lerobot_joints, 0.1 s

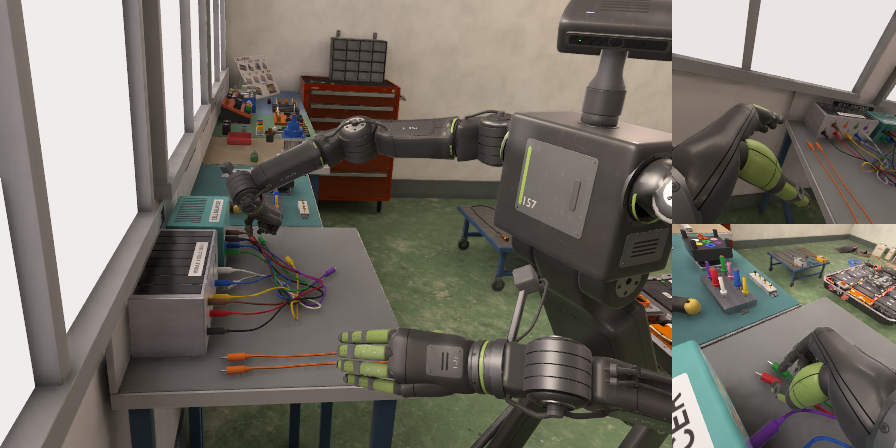R joints 82 48 -113 43 -107 95 -8, 457 -623 42, 12 -44 -89, -96 -27 0, 6, tips 15 32 124, 15 62 126, 6 43 74, -10 40 66, -21 39 60. L joints 32 50 -27 99 102 -42 14, 526 161 191, -2 -85 -53, -96 17 -23, 96, tips 15 12 123, 21 -106 124, 4 -106 125, -13 -107 122, -28 -104 102. Torso joints 456. Base. Camera 872 685 602, -42 -83 -36, -90 42 6
{"right_j1.pos": 81.6, "right_j2.pos": 47.9, "right_j3.pos": -113.4, "right_j4.pos": 43.5, "right_j5.pos": -106.8, "right_j6.pos": 94.9, "right_j7.pos": -7.6, "right_grip.pos": 6, "right_thumb_x.pos": 15.1, "right_thumb_y.pos": 31.7, "right_thumb_z.pos": 124.0, "right_index_x.pos": 15.3, "right_index_y.pos": 61.8, "right_index_z.pos": 125.6, "right_middle_x.pos": 6.1, "right_middle_y.pos": 43.3, "right_middle_z.pos": 74.1, "right_ring_x.pos": -9.9, "right_ring_y.pos": 40.0, "right_ring_z.pos": 65.8, "right_little_x.pos": -21.3, "right_little_y.pos": 39.1, "right_little_z.pos": 59.8, "left_j1.pos": 31.5, "left_j2.pos": 50.2, "left_j3.pos": -26.8, "left_j4.pos": 99.3, "left_j5.pos": 101.7, "left_j6.pos": -42.4, "left_j7.pos": 14.0, "left_grip.pos": 100, "left_thumb_x.pos": 15.0, "left_thumb_y.pos": 12.0, "left_thumb_z.pos": 123.1, "left_index_x.pos": 21.1, "left_index_y.pos": -105.7, "left_index_z.pos": 124.2, "left_middle_x.pos": 4.0, "left_middle_y.pos": -106.2, "left_middle_z.pos": 125.3, "left_ring_x.pos": -12.6, "left_ring_y.pos": -106.9, "left_ring_z.pos": 121.5, "left_little_x.pos": -28.2, "left_little_y.pos": -104.4, "left_little_z.pos": 102.2, "t1.pos": 455.8, "forward.pos": 0.0, "left.pos": 0.0, "turn_left.pos": 0.0}

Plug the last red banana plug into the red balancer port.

{"right_j1.pos": 78.6, "right_j2.pos": 45.5, "right_j3.pos": -113.2, "right_j4.pos": 37.0, "right_j5.pos": -106.6, "right_j6.pos": 91.2, "right_j7.pos": -11.4, "right_grip.pos": 6, "right_thumb_x.pos": 15.2, "right_thumb_y.pos": 31.0, "right_thumb_z.pos": 124.6, "right_index_x.pos": 14.9, "right_index_y.pos": 62.4, "right_index_z.pos": 125.3, "right_middle_x.pos": 5.7, "right_middle_y.pos": 43.4, "right_middle_z.pos": 73.8, "right_ring_x.pos": -10.0, "right_ring_y.pos": 39.9, "right_ring_z.pos": 65.6, "right_little_x.pos": -20.8, "right_little_y.pos": 39.1, "right_little_z.pos": 59.2, "left_j1.pos": 31.6, "left_j2.pos": 50.2, "left_j3.pos": -26.9, "left_j4.pos": 99.3, "left_j5.pos": 101.7, "left_j6.pos": -42.4, "left_j7.pos": 13.9, "left_grip.pos": 100, "left_thumb_x.pos": 15.0, "left_thumb_y.pos": 11.9, "left_thumb_z.pos": 123.1, "left_index_x.pos": 21.1, "left_index_y.pos": -105.6, "left_index_z.pos": 124.2, "left_middle_x.pos": 4.0, "left_middle_y.pos": -106.2, "left_middle_z.pos": 125.3, "left_ring_x.pos": -12.6, "left_ring_y.pos": -106.9, "left_ring_z.pos": 121.5, "left_little_x.pos": -28.2, "left_little_y.pos": -104.3, "left_little_z.pos": 102.2, "t1.pos": 455.7, "forward.pos": 0.0, "left.pos": 0.0, "turn_left.pos": 0.0}
